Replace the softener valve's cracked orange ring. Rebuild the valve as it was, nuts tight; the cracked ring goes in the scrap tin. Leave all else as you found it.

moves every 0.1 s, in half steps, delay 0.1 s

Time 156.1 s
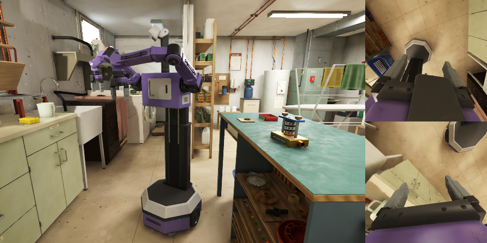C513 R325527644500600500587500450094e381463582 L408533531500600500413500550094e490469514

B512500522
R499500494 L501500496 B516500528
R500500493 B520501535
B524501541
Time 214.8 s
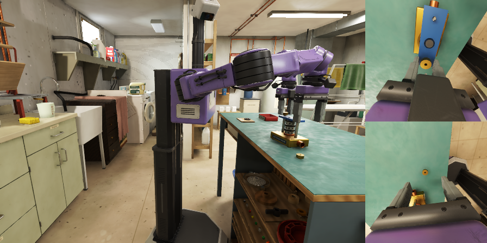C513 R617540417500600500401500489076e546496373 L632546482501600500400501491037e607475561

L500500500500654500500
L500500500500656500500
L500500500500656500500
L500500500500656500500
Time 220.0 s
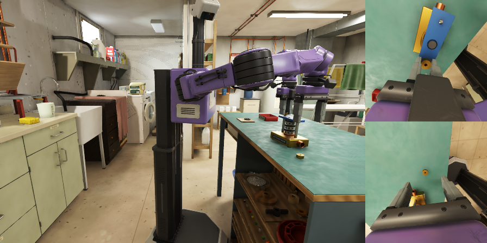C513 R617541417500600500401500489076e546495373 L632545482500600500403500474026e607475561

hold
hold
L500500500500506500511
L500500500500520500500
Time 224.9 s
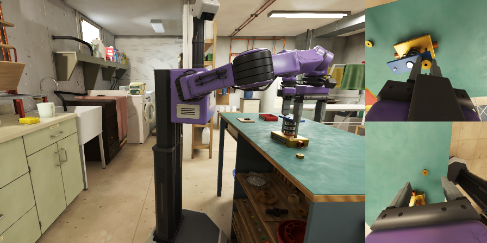C513 R617541417500600500401500489076e546496373 L632545482500600500525500597025e607475560

L500498500500344500500
L500498500500344500500
L500498500500344500500
L499498502500344500500
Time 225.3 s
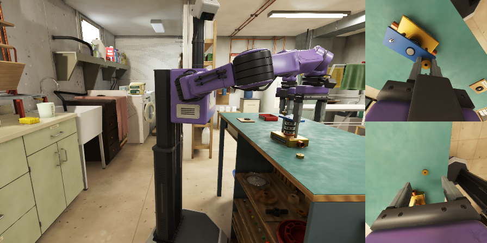C513 R617541417500600500401500489076e546496373 L632545482500600500440500580025e607475560

L497496500500346500500
L497494500500362500500
L500492500500384500500
L500494500500424500500
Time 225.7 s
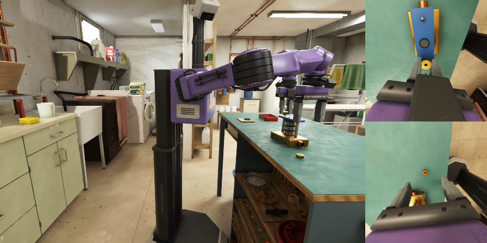C513 R617541417500600500401500489076e546496373 L632545482500600500400500505025e607475561

hold
hold
hold
hold
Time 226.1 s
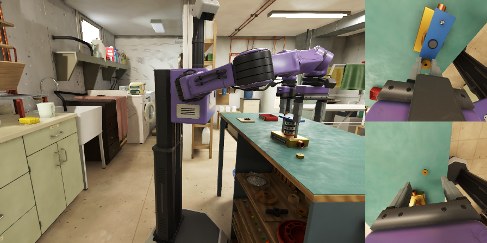C513 R617541417500600500401500489076e546496373 L632544482500600500404500472025e607474560

R506498516 L503484507499508502500
R512500538 L507472517499520502500
R522500572 L521472547500556500500
R531500604e563488553 L534488576500594500500
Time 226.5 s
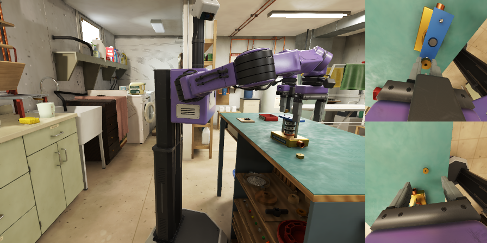C513 R618541420500600500401500489076e547495375 L632541483500600500402500478025e606474561

R539498624e576488569 L545508599500622500500
R542498634e578488580 L549526609500632500500
R542500634e576488589 L549542609501636498500
R542500634e570492595 L546558607501634498500
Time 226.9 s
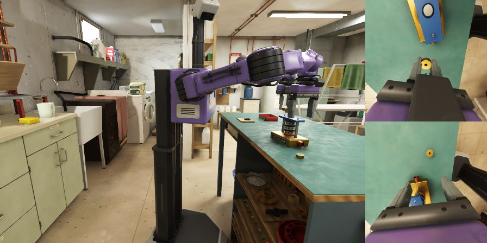C513 R624540440500600499401500489076e559493385 L640543499500600499410500543025e604475572

R540500632e565496601 L543576598501624498500
R538500628 L537594586500610500500
R532500607 L529612565500584500500
R524500579 L520622544500558500500
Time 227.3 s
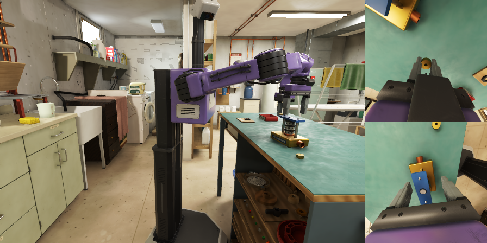C513 R631540462500600499401500489076e570492402 L647556514499600500459500591025e602481583

R513500544 L511614523
L504596508
R500498503 L500568500500504497500
L498546499
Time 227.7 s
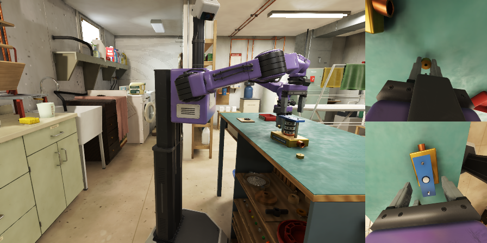C513 R633541470500600500401500489076e574491411 L649574519499600500476500597025e605489584

L497524500
L499510502
R500500500
hold
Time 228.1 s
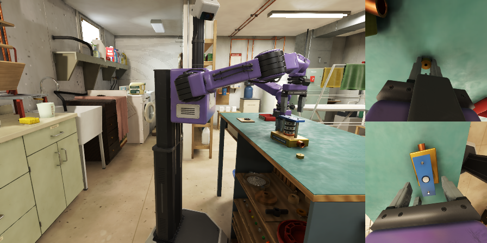C513 R633540470500600500401500489076e574491411 L648578519500600499477501597025e606491584

hold
hold
R502518501 L500504500500500500519
R502540501 L500500500
R502570501e509542494 L500486500
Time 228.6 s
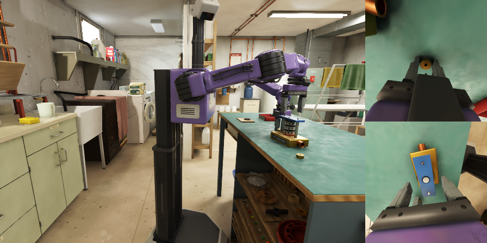C513 R633542470500600500401500489076e574491411 L648579519500600500477500597044e606491584

R502588501e507552490 L500466500
R500582500 L500434500
R498562499 L498412499
R498532499 L498414499
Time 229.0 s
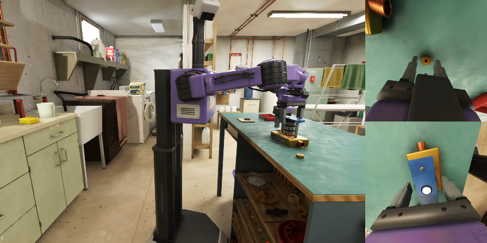C513 R633555470500600500401500489076e575498410 L649572519500600500477501597044e605489585

R498514499 L498432499
L498460499
hold
L500494500
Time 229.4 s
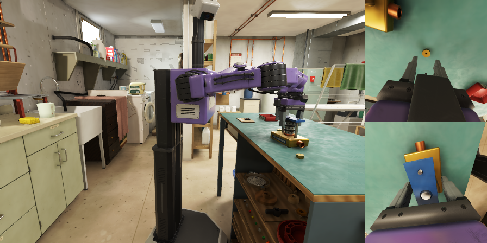C513 R633558470500600500401500489076e575500409 L648561519501600500477501597044e602485586

hold
hold
R500500500500500500478
hold
hold
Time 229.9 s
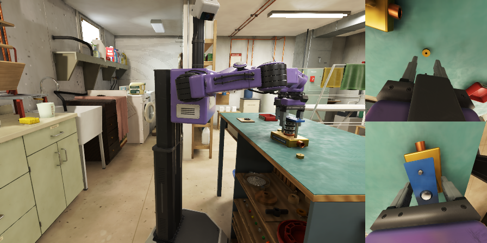C513 R633558470500600500401500489059e575500409 L648561519500600500477500597044e602484586

hold
R500496500
R500488500
R500474500
R500458500
R499440502e498474506
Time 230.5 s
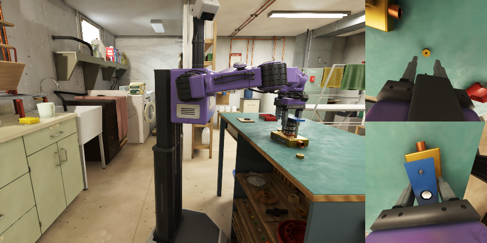C513 R634556470500600500401500489058e575499410 L648561519500600500477500597044e602484586

R499420502e494464505
R500404500e493456510
R498390499e489446512
R494400484 L498492499500502500500
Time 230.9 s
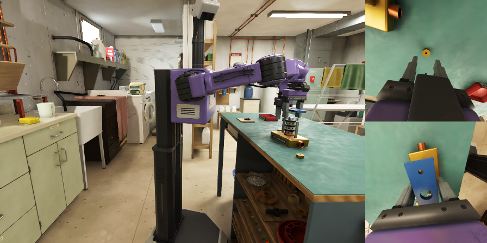C513 R634545470500600500401500489058e574493410 L648561519500600500477500597044e602484586

R485422459 L498478496500504500500
R477454432 L494458478500520500503
R471478413 L487440453500544500500
R470492405e462502423 L478428428500568500503
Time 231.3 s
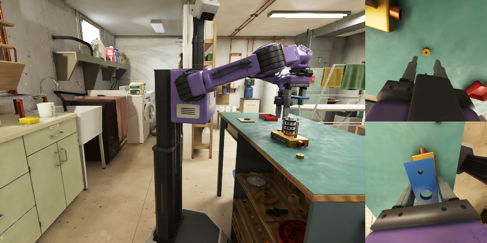C513 R632531465501600500401501489058e571486408 L648558518500600500480501598047e602483586

R468498403e460512422 L471426410500586500500
R468500403 L468434401500598500503
R469500406 L465444394500606500500
R469500406 L463458387500612500504
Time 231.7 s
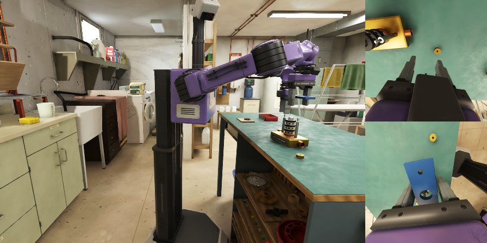C513 R627530449501600500401501489058e564487394 L644547505500600500524500597053e603477577

R469500406 L461470383500618500500
R470500405e449514441 L460482380500618500503
R470500405e448516445 L461490383498618499500
R471500410e447516450 L466498397498604499500
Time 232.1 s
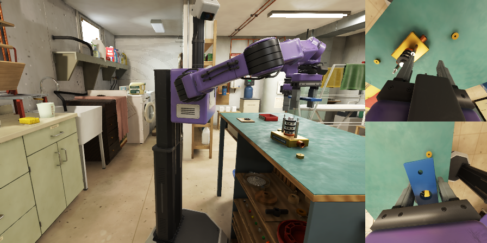C513 R622530433500600500401501489058e555488384 L638541486500600500578500562060e606474562

R472500416e450514457 L476500421498580499500
R476498431 L485500450499552502500
R482498450
R489498470 L496500492
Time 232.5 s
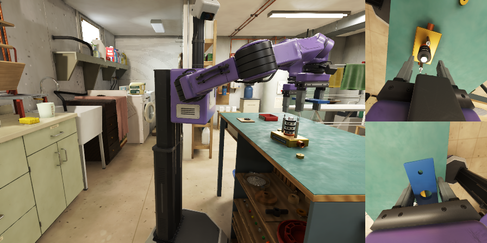C513 R617530419500600500401500489058e547491376 L634540471500600500599500516060e607474550

L500500500498502499500
L499500502
hold
L499500502500500500500
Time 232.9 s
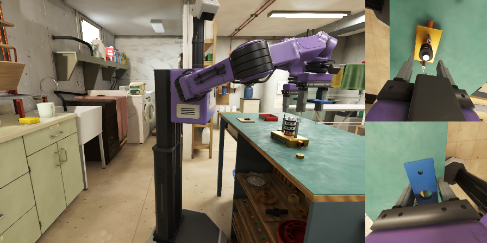C513 R616530415500600500401500489058e545491374 L633540470500600500599500511060e607474549

L500500500
hold
L500502500
L499514502
L499530502
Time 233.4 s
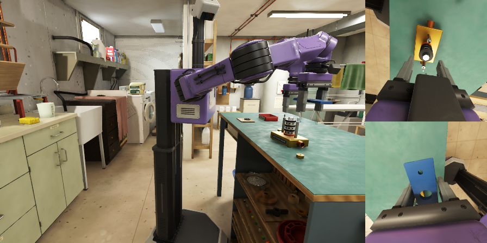C513 R616530415500600500401500489058e545491374 L633541470500600500599500511060e607474549

L499560502
L502584501
L500596500
L500590500
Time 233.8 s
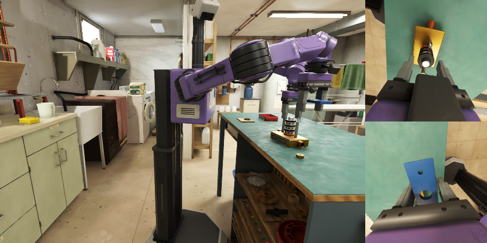C513 R616530415500600500401500489058e545491374 L633551470500600500599500511060e609477549

L500570500
R498498499 L499548502
L497526500
hold
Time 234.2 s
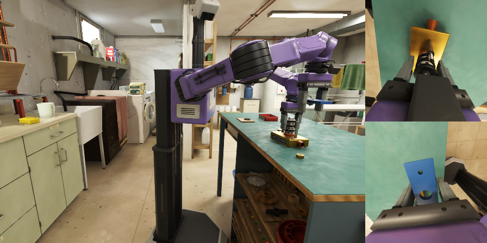C513 R616530415500600500401500489058e545491374 L633562470500600500599500511060e611483548

L500502500
hold
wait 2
L500500500500502500479
hold
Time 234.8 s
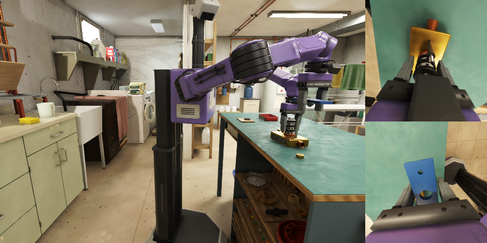C513 R616530415500600500401500489058e545491374 L633563470500600500599500511060e612484548

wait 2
L499498502
L499490502500500500492
L499476502
L500450500
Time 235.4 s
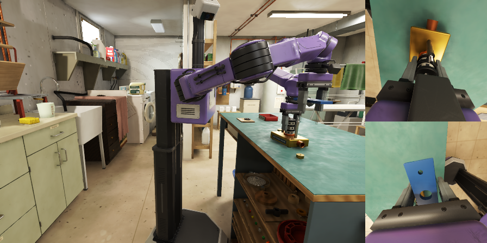C513 R616530415500600500401500489058e545491374 L633562470500600500599500510046e612484548

L498428499
L498408499
L502404504
L519420518
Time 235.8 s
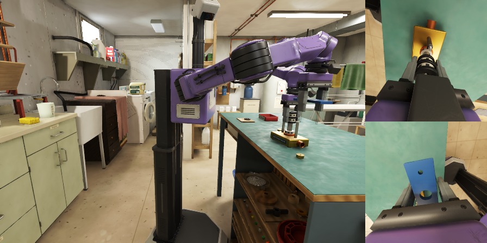C513 R616530415500600500401500489058e545491374 L633551470500600500599500510046e610479549

L539446538
L558478556
L570500567
L575514571
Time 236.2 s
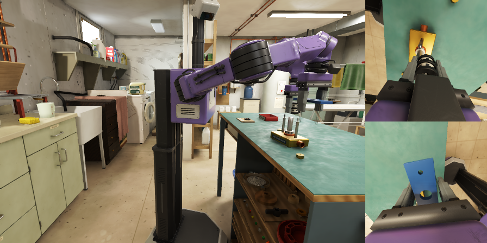C513 R616530415500600500401500489058e545491374 L640542476500600499599500510046e608475553

L575518574
L575524571
L570532570
L563550563
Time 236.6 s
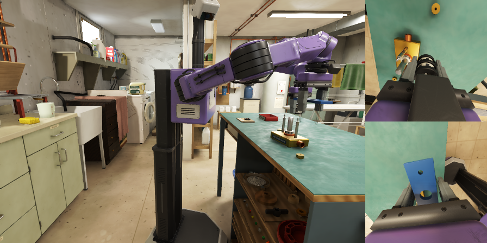C513 R616530415500600500401500489058e545491374 L652545488500600499599500510046e609478559

L553566553
L537584534
L520596520
L509602509
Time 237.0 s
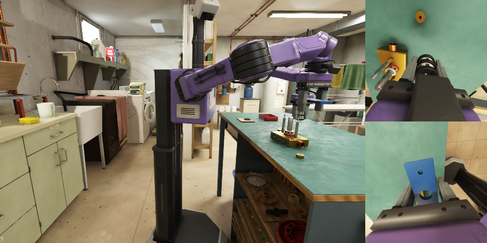C513 R616530415500600500401500489058e545491374 L660554496500600500599500510046e611484562

L502600504
L499588502
L499572502
L500552500
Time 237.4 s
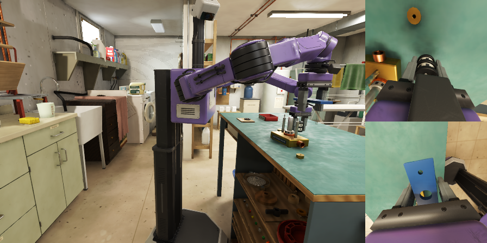C513 R616530415500600500401500489058e545491374 L661573497500600500599500510046e613491561

L500536500
L498520499
hold
hold
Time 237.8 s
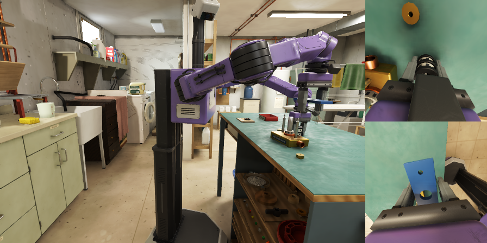C513 R616530415500600500401500489058e545491374 L661579497500600500599500510046e614495561

L500502500500500500517
hold
hold
hold
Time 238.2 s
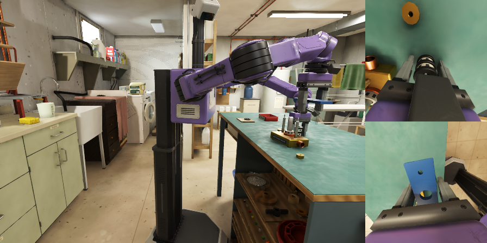C513 R616530415500600500401500489058e545491374 L661579497500600500599500510063e614495561

L499496502
L499480502
L499460502
L500424500
L498392499
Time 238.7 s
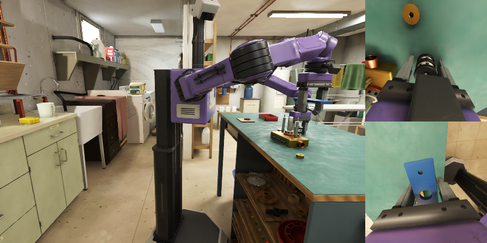C513 R616530415500600500401500489058e545491374 L661577497500600500599500510063e614494561

L495368496
L488364489500500500497
L466382468
L440408442
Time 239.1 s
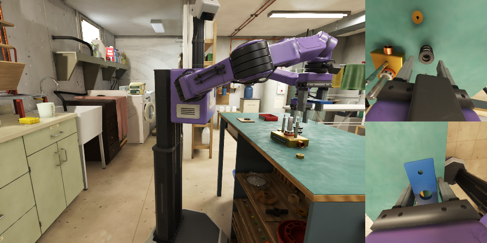C513 R616530415500600500401500489058e545491374 L661557496500600499599500510060e611485563

L416438422
L403458408502500501495e487464456
L400470406e489470450
L403476408e490474446
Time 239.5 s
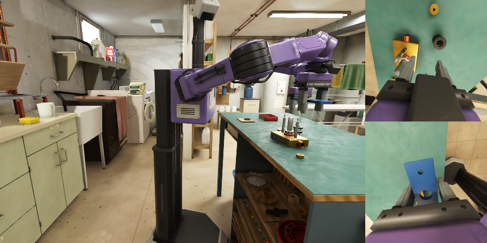C513 R616530415500600500401500489058e545491374 L649544485500600500599500510055e609478558

L419480424
L439486444
L465492467
L483496486
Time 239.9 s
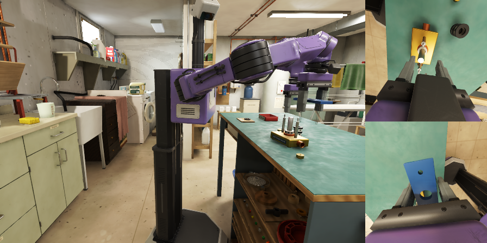C513 R616530415500600500401500489058e545491374 L635541472500600500599500511055e607474550

hold
hold
hold
L500516500
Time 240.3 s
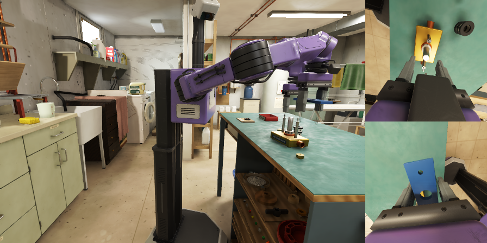C513 R616530415500600500401500489058e545491374 L633540470500600500599500511055e607474549

L500536500
L500570500
L502596501
L499608502
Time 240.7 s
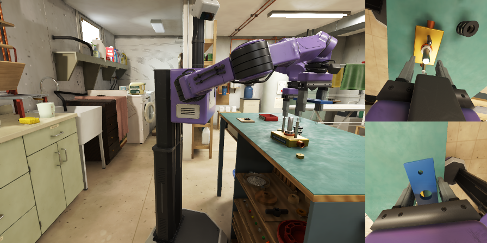C513 R616530415500600500401500489058e545491374 L633547470500600500599500511055e608476549

L499604502
L499580502
L500554500
L498528499
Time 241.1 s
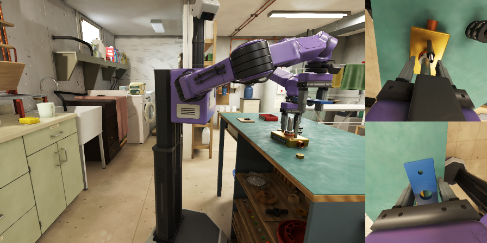C513 R616530415500600500401500489058e545491374 L633563470500600500599500511055e611483548

hold
L500504500
hold
hold
hold
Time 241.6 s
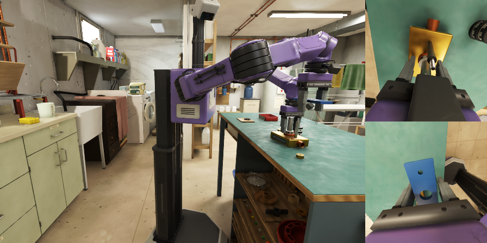C513 R616530415500600500401500489058e545491374 L633566470500600500599500511055e612485547

L499498502500500500478
hold
hold
L500500500
L500490500
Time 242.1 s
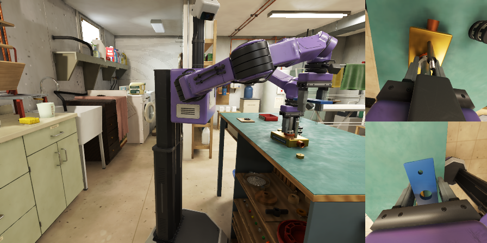C513 R616530415500600500401500489058e545491374 L633566470500600500599500510037e612485547

L500472500
L500438500
L500402500
L499380509
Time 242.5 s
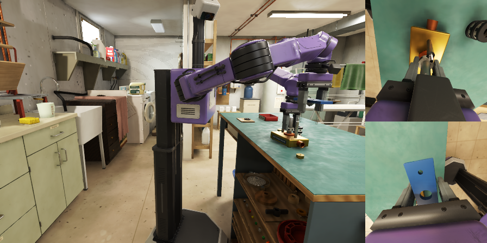C513 R616530415500600500401500489058e545491374 L633560470500600500599500510037e611483548

L494376525
L486400557
L480438596
L475478627
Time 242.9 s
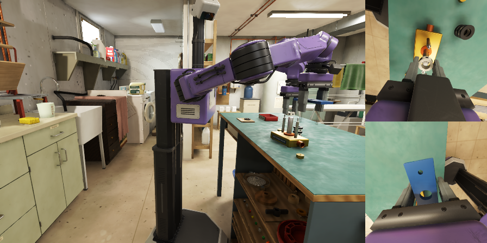C513 R616530414500600500401500489058e545491374 L632541475500600500599500510037e608475553

L474508642
L473528641
L474544636
L473564626
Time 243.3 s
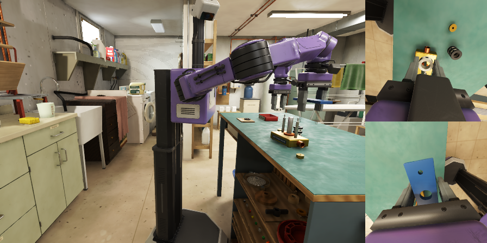C513 R616530415500600500401500489058e545491374 L628542497500600499599500511037e603474574

L474586615
L479608594
L484626567
L489628539
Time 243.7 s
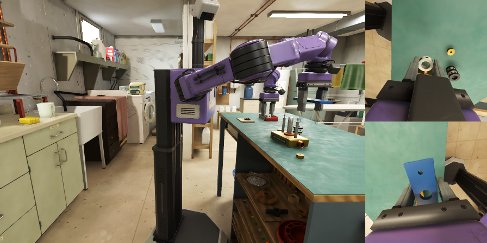C513 R616530415500600500401500489058e545491374 L624556515500600500599500511037e597481591

L494618518
L498594506
L499566502
L499540502
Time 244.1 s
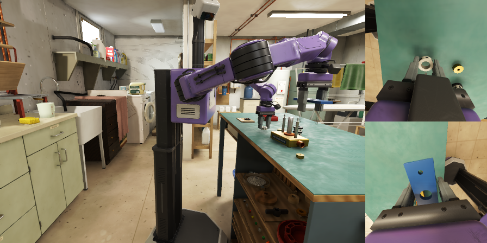C513 R616530415500600500401500489058e545491374 L623575519500600500599500510037e599489593

hold
hold
hold
hold
L500504500500500500517
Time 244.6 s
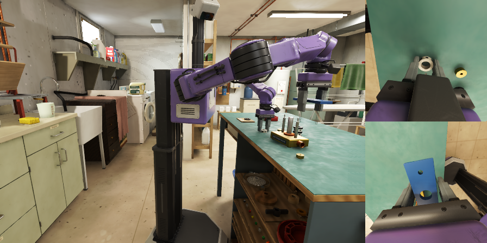C513 R616530415500600500401500489058e545491374 L623578519500600500599500510037e600490593

hold
hold
hold
L500490500
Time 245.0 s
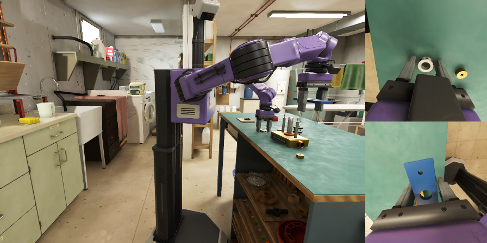C513 R616530415500600500401500489058e545491374 L623579519500600500599500510054e600490593

L498474499
L500444500
L500412500
L500388493
